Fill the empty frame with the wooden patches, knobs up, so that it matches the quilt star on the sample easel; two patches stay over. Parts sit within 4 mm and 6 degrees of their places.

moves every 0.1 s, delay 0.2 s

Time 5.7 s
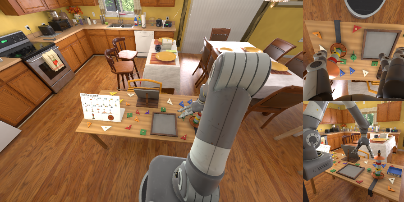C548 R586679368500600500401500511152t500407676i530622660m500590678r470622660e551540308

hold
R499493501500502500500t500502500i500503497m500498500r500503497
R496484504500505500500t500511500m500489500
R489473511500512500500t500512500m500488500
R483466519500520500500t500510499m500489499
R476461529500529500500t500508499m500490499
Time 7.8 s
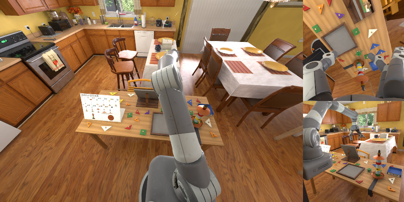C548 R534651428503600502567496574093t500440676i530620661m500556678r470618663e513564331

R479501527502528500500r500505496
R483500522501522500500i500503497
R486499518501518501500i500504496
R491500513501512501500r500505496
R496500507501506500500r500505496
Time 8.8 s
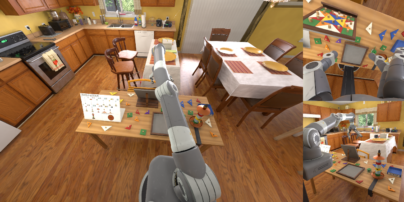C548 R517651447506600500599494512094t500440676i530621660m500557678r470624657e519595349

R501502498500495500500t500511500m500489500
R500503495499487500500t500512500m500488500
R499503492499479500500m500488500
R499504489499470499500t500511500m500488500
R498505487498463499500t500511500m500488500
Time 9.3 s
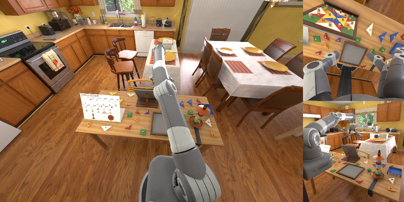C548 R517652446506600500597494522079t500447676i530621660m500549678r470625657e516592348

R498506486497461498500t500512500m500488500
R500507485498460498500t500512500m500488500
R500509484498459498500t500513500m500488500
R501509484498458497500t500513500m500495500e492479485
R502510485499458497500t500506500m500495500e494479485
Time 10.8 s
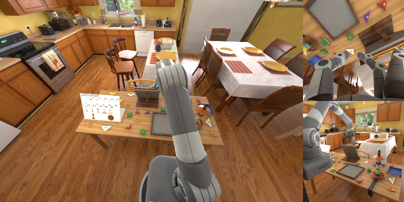C548 R523668429507599514424496564023t500475676i530619662m500522678r470621660e519559329

R513540508503459500500r500504496
R513551509503459500500i500504497
R513559510503459501500i500503497r500505496
R512563509503462501500r500505496
R511565508503467501500
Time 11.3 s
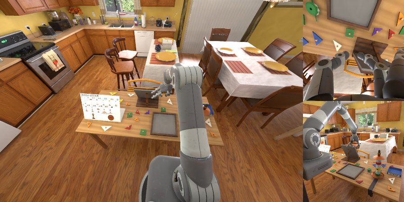C548 R531687434494598519402497482023t500475676i530623658m500522678r470621661e536566338

R507564506502476502500r500501499e525550522
R504561504501485502500r500501499
R502555502501492501500
R501547500
R500533499
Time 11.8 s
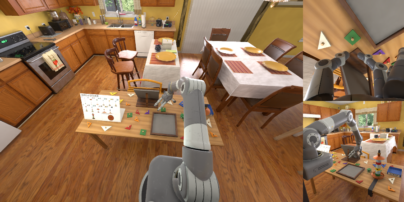C548 R535718437483597515424496435023t500475676i530625657m500522678r470623658e552592350

R500521499
R501510500
hold
R500500500
hold
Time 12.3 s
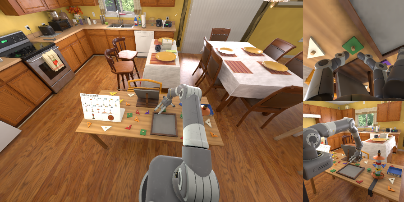C548 R536738437481597515427496432023t500475676i530625657m500522678r470623658e554605353

R500501500
R500506499
R499512499501500500500
R499513499
R499511499t500505500m500496500
R500507500t500506500m500495500
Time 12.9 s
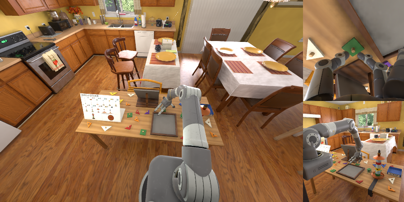C548 R536741437481597516427497432023t500475676i530625657m500522678r470623658e554607354

R500504501t500506500m500495500
Rt500506500m500495500
Rt500506500m500495500
Rt500506500m500495500
R500500499t500503498i500499501m500496498r500501499
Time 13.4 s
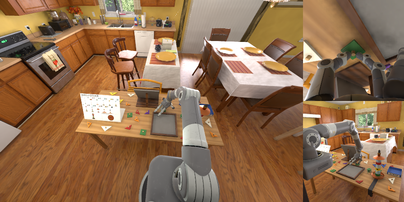C548 R536744437481597516427497432012t500482676i530625657m500517678r470623658e554610354

Rt500506497i500494505m500489495r500498501
Rt500510495i500493506m500484492r500494505
R500499500i500493506m500484493r500492507
R500494500t500511495i500492506m500484493r500493505
R500488500i500492506r500495504
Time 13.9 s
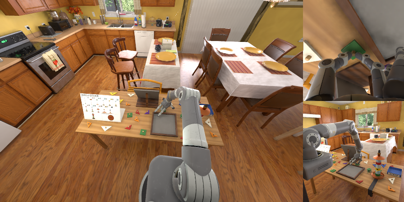C548 R536744437481597516427497432007t500484676i530620661m500514678r470617664e554609354

R500482499500502500500t500510496i500492506r500495503
R499479497500504500500i500492505r500494504
R496480493499511500500i500492505
R492485488499520500500i500492505r500495503
R488492482500528500500i500492504e468471494
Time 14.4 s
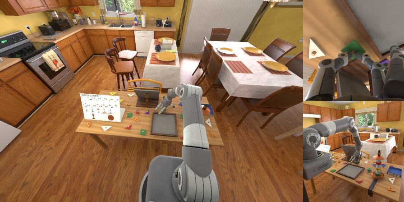C548 R535737437482597517425498434007t500484676i530609669m500515678r470608670e553602353

R487498477500535499500
R487500474499539499500r500497501
R488499474499540500500i500496502
R489500474500540500500i500496502r500497501
R490500473500540499500r500495502
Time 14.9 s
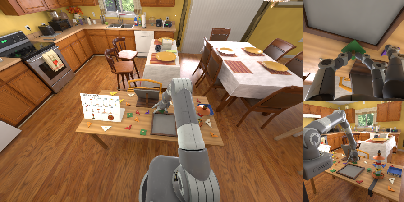C548 R529733425495597524400497492007t500484676i530598675m500515678r470602673e536588349

R493500472499541499500
R497499473499541499500r500495502e439506480
R506500476499540499500e446512481
R513500480499540499500
R521501486499540499500
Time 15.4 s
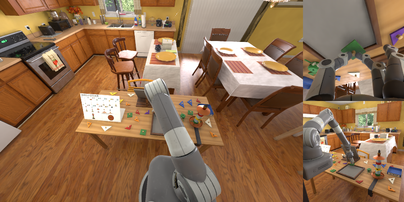C548 R526733410513597520424496565007t500484676i530595676m500515678r470596676e505585341

R525501494500540499500
R528501499499541499500
R528501503499541500500
R528500506500540500500
R528500507500540500500e508530512
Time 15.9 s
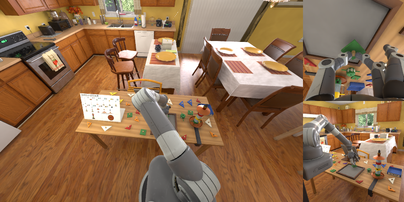C548 R540733405524597504492497600007t500484676i530595676m500515678r470595676e490597338

R527500508500539500500e514529514
R526501509500537500500e520526515
R523501508500531500500
R517502506500523500500
R509502504500514500500
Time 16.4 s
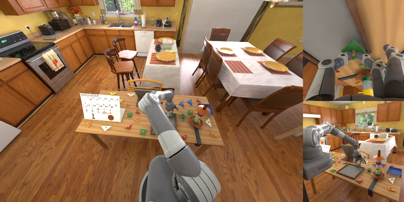C548 R554733409521597487562497579007t500484676i530595676m500515678r470595676e496612345

R505502502500507500500
hold
hold
hold
R499507500501500500500
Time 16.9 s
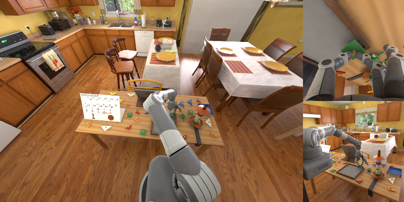C548 R558734410518597483576497565007t500484676i530595676m500515678r470595676e502617348

R499513500
R500513500
R501509500
R500506500
R500506500
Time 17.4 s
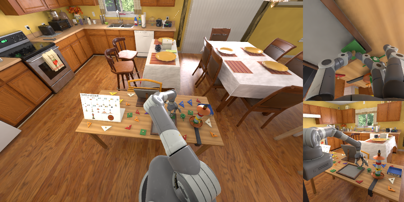C548 R558738410518597484576497565007t500484676i530595676m500515678r470595676e503620348

R500506500
R500505500
R500503500
hold
hold
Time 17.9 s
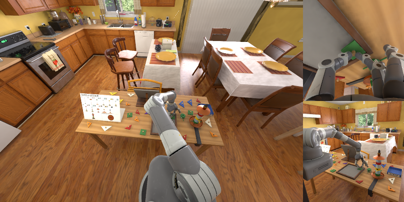C548 R558741410518597484576497565007t500484676i530595676m500515678r470595676e503622349

Rt500508497m500488495
Rt500503499m500496499
Rt500499500m500501500
Rt500498500m500502500
Rt500497500m500503500
Rt500496500m500503500
hold
Rt500496500
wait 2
R500499499t500496500i500507497m500502500r500507497
R500495499t500495500i500517491r500516491
R500490500t500497500i500518489m500502500r500517491
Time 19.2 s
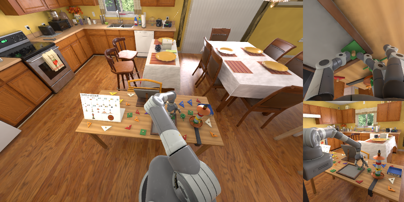C548 R558742410518597484576497565018t500478676i530595676m500519678r470595676e504622349

R498485499500501500500t500499500i500515490r500516490
R494482497500504500500t500501500i500513490r500514490e492489496
R483484491501510501500i500511491r500511491e484489492
R471490483502516501500r500508493
R458495476503523501500i500504496
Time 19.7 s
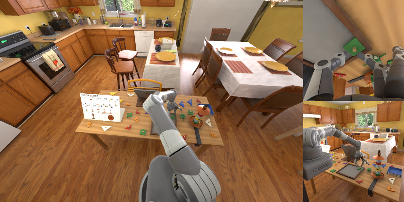C548 R556735410517597484578497563023t500475676i530616664m500522678r470616664e501618348

R450499471504528502500i500502498
R445500469504531501500e459492471
R443500468504532501500e456496465
R442500466504532500500i500501500
R443500466504532499500
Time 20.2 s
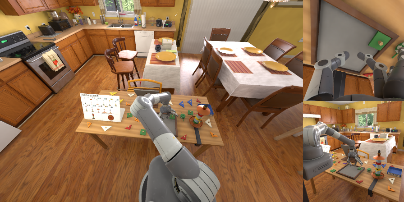C548 R533733397508599486598495522023t500476676i530624657m500522678r470624657e483612336

R443500467504532499500
R442501467504532499500e461505447
R443501467504531498500
R446503469503529497500
R455507474502525497500
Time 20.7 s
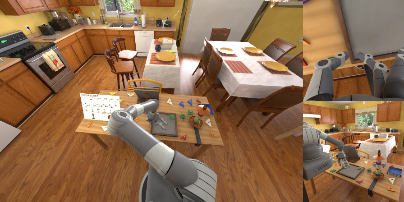C548 R500733378502600492591495460023t500476676i530625657m500522678r470624657e459612310

R466510481502519498500
R480510488501512499500
R490508494500506500500
R497505498
hold
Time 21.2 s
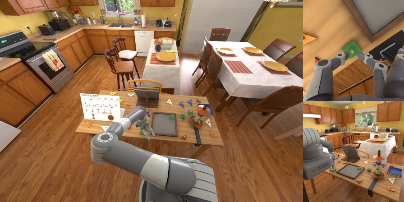C548 R479737366504600496567494426023t500476676i530625657m500522678r470624657e448618288

hold
R500507501e500509501
R500513501
R500514500
R500511500t500504500m500495500
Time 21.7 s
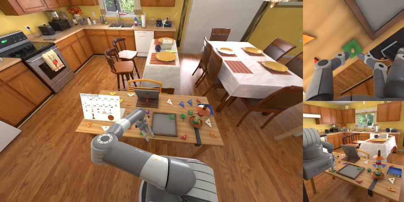C548 R477739366504600495565494424023t500476676i530625657m500522678r470624657e448620288

R500507500
R501504500t500504500m500495500
R501502500t500504500m500494500
Rt500504500m500495500
Rt500504501m500498500
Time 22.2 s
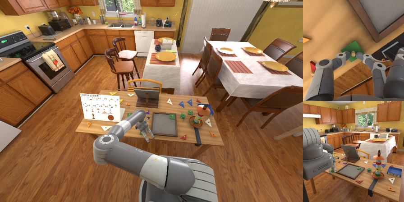C548 R477744366504600495565494425015t500479676i530625657m500517678r470624657e448624289

Rt500501500m500500499
Rt500503499i500499501m500492497r500499501
Rt500506497i500495504m500485494r500495504
R500500500t500509496i500491507m500481492r500493506
R500495500i500492506m500483493r500492506
R500490500t500509496i500492506r500492506
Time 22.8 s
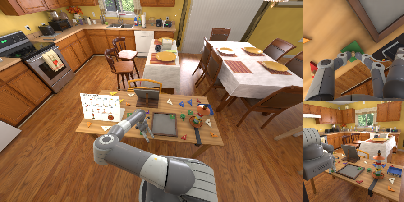C548 R477744366504600496565494425008t500482676i530623658m500514678r470623658e448624289

R501483500500501500500i500492505r500492506
R503478500500503500500i500492505r500492505
R507479501500509500500i500492505r500492505
R512484502500517500500i500492505r500492505e501494502
R519491503500525500500i500492505r500492505e502502506
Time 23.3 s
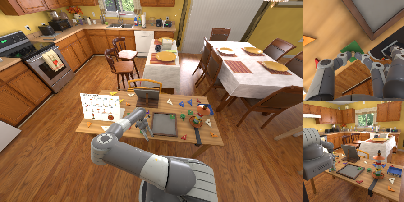C548 R478736366504600496563494422007t500482675i530609669m500513678r470609668e448619288

R524496504499532500500i500492504r500492504e503507511
R528499504499536500500i500493504r500491504e504510514
R529500505500538500500
R529501504500538500500i500496502r500496502
R528500504500538500500
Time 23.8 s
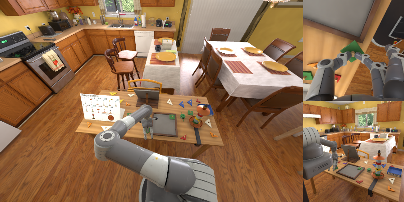C548 R489733367501600494518494402007t500482675i530598675m500513678r470598674e449620292

R528500504500537500500e506511514
R527500504500534499500e506512513
R522501503500528499500e505511510
R516502502500521500500
R510503501500512500500
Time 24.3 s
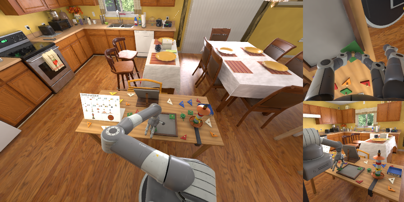C548 R505733370497600495445494417007t500482675i530594677m500513678r470594676e453625300

R504502501500506500500
R501500500
hold
hold
R500500500
R500501500
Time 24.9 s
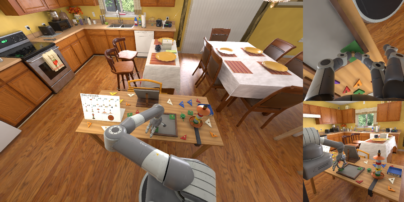C548 R509734370496600496431494428007t500482675i530594677m500513678r470594676e454628303

R500507500
R500513500
R500513499
R499509500
R499507500
R500506500
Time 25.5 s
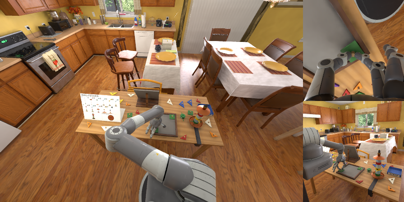C548 R509739370496600495431494428007t500482675i530594677m500513678r470594676e454631303

R501506500
R500505500
R500503500
hold
hold
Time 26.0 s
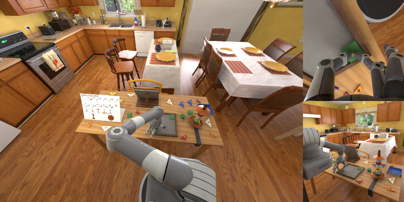C548 R509742370496600496431494428007t500482675i530594677m500513678r470594676e455633303

Rt500505498m500492497
Rt500501500m500499500
Rt500498500m500501500
Rt500497500m500503500
Rt500496500m500503500
hold
Rt500497500m500502500
Rt500497500
R501498500t500494501i500511494m500505500r500511494
R501493500t500494501i500519490r500520489
R499487500t500497501i500520488
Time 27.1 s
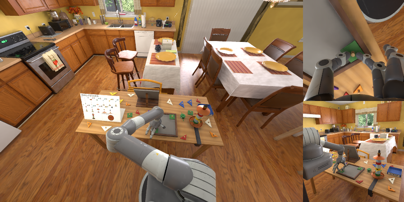C548 R509742370496600496431494428016t500478675i530594677m500518678r470594676e455633303

R497483501500499500500t500501501i500516489r500514491e497491496
R492483506500493500500t500502500i500507495r500512491
R484487511500485500500i500507495r500510492
R473492517500477500500
R464496523500469500500i500505495r500503497
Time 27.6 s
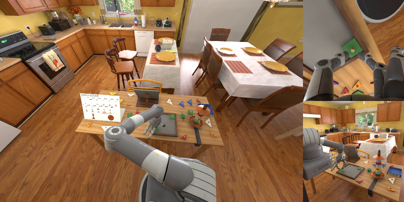C548 R507735371496600496435494425024t500475676i530615665m500522678r470617663e454628302

R458499527500464500500i500505496e502499504
R455500529500462500500r500501499
R455500530500461500500i500503497
R454500530500461501500i500505496
R455501529501462501500e507504513
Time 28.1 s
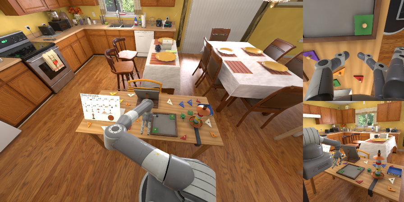C548 R487734384500600494488494401023t500475676i530620661m500522678r470624657e455626304

R456502528501463501500e508509513
R461504524501466500500i500504496e509509515
R469508519501473501500e509509513
R480510513501483501500
R489509507501491501500i500504496
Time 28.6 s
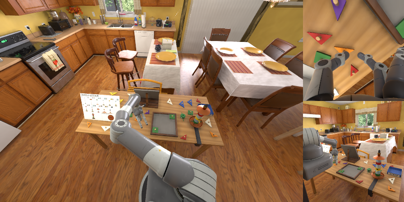C548 R463734400504600494557493418023t500475676i530623659m500522678r470625657e460628312

R496506503i500503497
hold
R500501500500500501500
hold
Ri500503497
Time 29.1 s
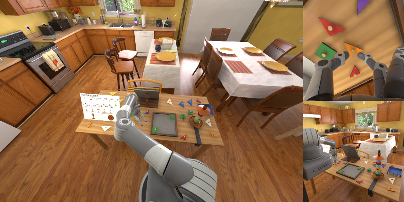C548 R457738404505600496571494430023t500475676i530621660m500522678r470625657e462631315

R501503499
R501509499
R501513500i500503497
R500513500
R500509500t500505500i500505495m500494500
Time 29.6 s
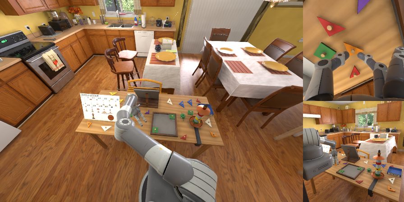C548 R457740403504600496571494430023t500475676i530620661m500522678r470625657e463632316

R500505500
R501503500t500505500m500494500
Rt500505500m500494500
Rt500505500m500494500
Rt500505500m500497499
